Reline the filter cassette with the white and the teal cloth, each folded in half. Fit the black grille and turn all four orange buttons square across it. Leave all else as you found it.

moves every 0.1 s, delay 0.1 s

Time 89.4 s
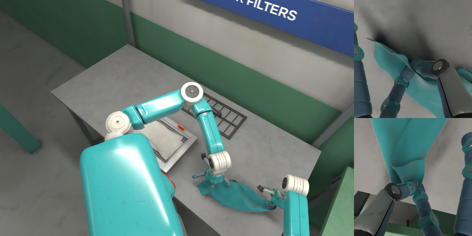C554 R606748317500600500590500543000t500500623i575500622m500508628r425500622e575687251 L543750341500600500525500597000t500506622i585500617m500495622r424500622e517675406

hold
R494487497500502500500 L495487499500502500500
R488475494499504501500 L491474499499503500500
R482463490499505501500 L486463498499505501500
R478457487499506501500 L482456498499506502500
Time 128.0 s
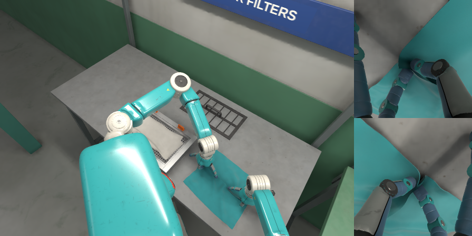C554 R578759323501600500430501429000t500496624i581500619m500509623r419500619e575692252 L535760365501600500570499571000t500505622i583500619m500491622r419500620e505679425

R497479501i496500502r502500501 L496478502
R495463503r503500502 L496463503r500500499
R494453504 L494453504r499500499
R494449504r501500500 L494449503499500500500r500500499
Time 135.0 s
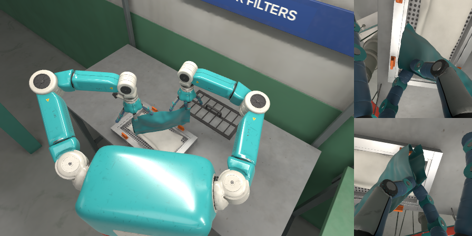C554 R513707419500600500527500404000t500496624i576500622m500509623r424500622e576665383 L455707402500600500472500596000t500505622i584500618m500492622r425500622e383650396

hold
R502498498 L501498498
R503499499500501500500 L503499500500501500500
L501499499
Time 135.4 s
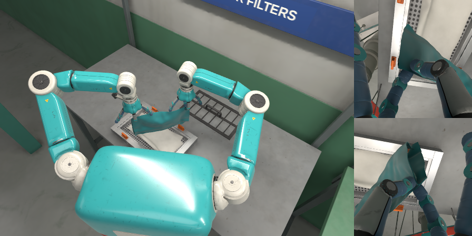C554 R513707418500600500528500404000t500496624i576500622m500509623r424500622e576665383 L455707402500600500472500596000t500505622i584500618m500492622r425500622e383650395

R498498498500500500500
R498498499 L498498498500499500500
R499499501500499500500
L499499500
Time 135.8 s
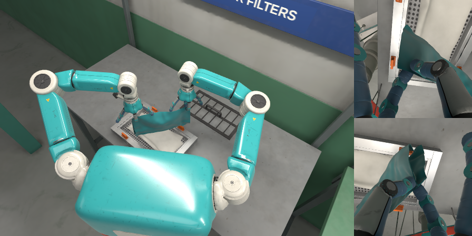C554 R513707418500600500527500404000t500496624i576500622m500509623r424500622e576665383 L456707402500600500473500596000t500505622i584500618m500492622r425500622e383650396

hold
hold
hold
hold
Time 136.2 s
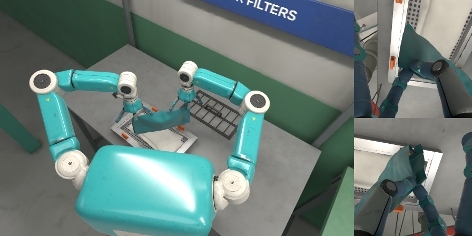C554 R513707419500600500528500404000t500496624i576500622m500509623r424500622e576665383 L455707402500600500472500596000t500505622i584500618m500492622r425500622e383650396

hold
hold
hold
hold
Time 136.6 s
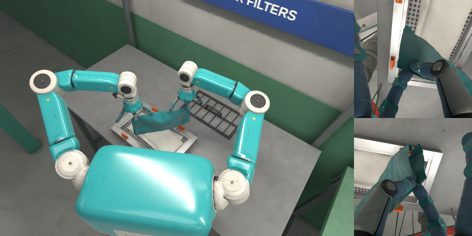C554 R513707419500600500528500404000t500496624i576500622m500509623r424500622e576665383 L455707402500600500472500596000t500504622i584500618m500492622r425500622e383650396

hold
hold
hold
hold
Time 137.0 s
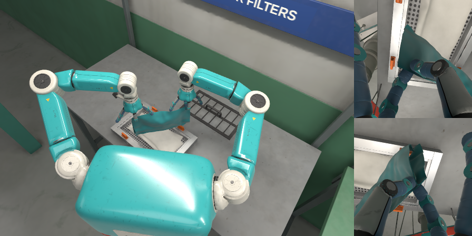C554 R513707419500600500528500404000t500496624i576500622m500509623r424500622e576665383 L455707402500600500472500596000t500504622i584500618m500492622r425500622e383650396

hold
hold
hold
hold
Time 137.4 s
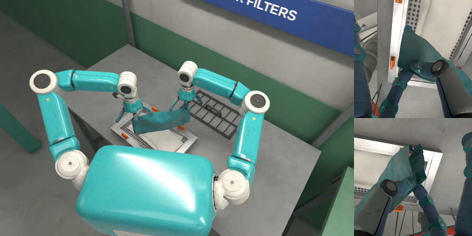C554 R513707419500600500528500404000t500496624i576500622m500509623r424500622e576665383 L455707402500600500472500596000t500504622i584500618m500492622r425500622e383650396

hold
hold
hold
hold
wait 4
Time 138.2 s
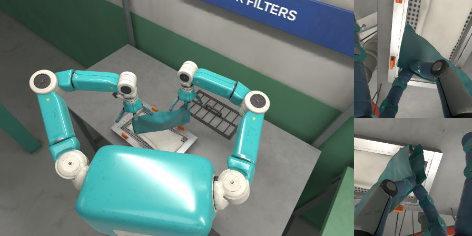C554 R513707419500600500528500404000t500496624i576500622m500509623r424500622e576665383 L455707402500600500472500596000t500504622i584500618m500491622r425500622e383650396

hold
hold
hold
hold
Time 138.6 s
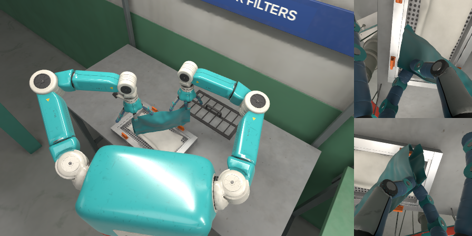C554 R513707419500600500528500404000t500496624i576500622m500509623r424500622e576665383 L455707402500600500472500596000t500504622i584500618m500491622r425500622e383650396

hold
hold
hold
hold
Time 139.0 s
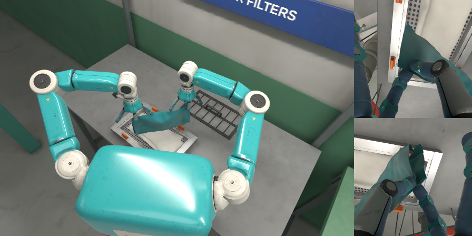C554 R513707419500600500528500404000t500496624i576500622m500509623r424500622e576665383 L455707402500600500472500596000t500504622i584500618m500491622r425500622e383650396

hold
hold
hold
hold
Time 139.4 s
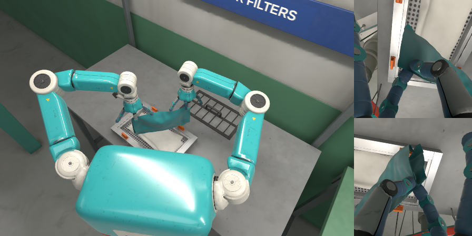C554 R513707419500600500528500404000t500496624i576500622m500509623r424500622e576665383 L455707402500600500472500596000t500504622i584500618m500491622r425500622e383650396

hold
hold
hold
hold
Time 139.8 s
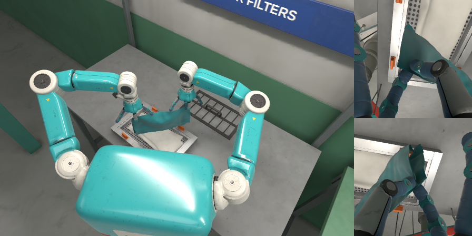C554 R513707419500600500528500404000t500496624i576500622m500509623r424500622e576665383 L455707402500600500472500596000t500504622i584500618m500491622r425500622e383650396

R501499500501504500500 L503499508501504500500
R503499501501509500500 L507499519501509500500
R505500503502514500500 L510500530502514500500
R506500504502517500500 L512501537503516499500
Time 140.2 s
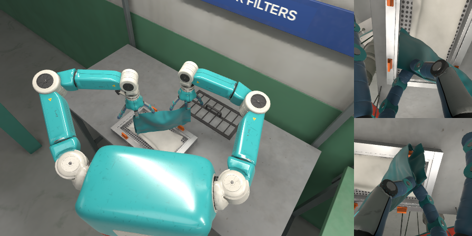C554 R514707419501600501519501402000t500496624i576500622m500509623r424500622e576664383 L457707408500600501481499598000t500504622i584500618m500491622r425500622e384651397

R506500504502518499500 L512501539503517499500
R505500503503518499500 L513500539503518499500
R505500503503517500500 L513500539503518500500
R506500504502517500500 L513500539503518500500
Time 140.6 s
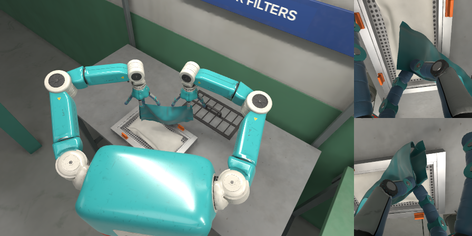C554 R516708421502600505492505400000t500496624i576500622m500509623r424500622e577664382 L463708425502600504507496600000t500504622i584500618m500492622r425500622e391655401

R506501504502518499500 L513500539503518499500
R505501504503518499500 L513500540503518499500
R505500504503518500500 L512500540503518499500
R506500504502518500500 L513500540503518499500
